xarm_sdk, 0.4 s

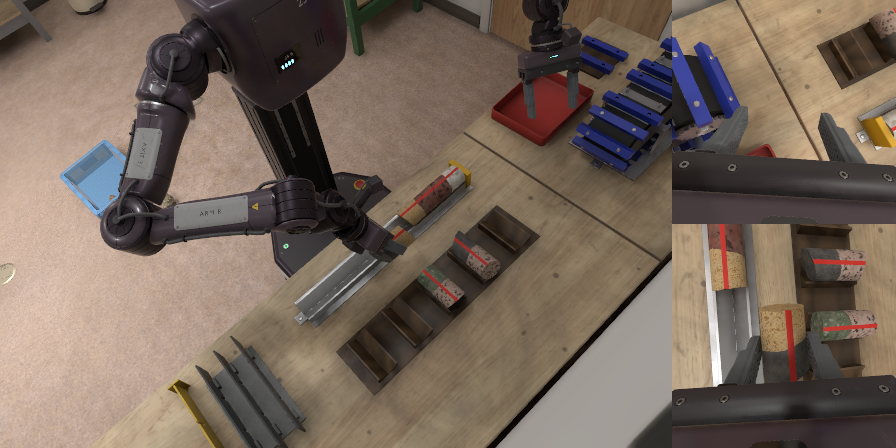R 475 -104 115, 23 45 -86, 97 -1 25, 47. L 515 335 176, 49 -30 -82, -52 -85 0, 75. Base. Camera 861 -377 982, -49 22 -84, 64 75 -18
right.set_servo_cartesian([475.0, -104.3, 115.2, 163.7, -26.1, 96.9])
right.set_gripper_position(364)
left.set_servo_cartesian([514.8, 335.3, 176.1, -179.9, -35.2, -31.6])
left.set_gripper_position(580)
base.move(0.0, 0.0, 0.0)

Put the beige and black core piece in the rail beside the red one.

right.set_servo_cartesian([425.1, -83.8, 87.4, 163.6, -26.4, 97.3])
right.set_gripper_position(263)
left.set_servo_cartesian([514.6, 335.2, 176.3, -179.9, -35.2, -31.6])
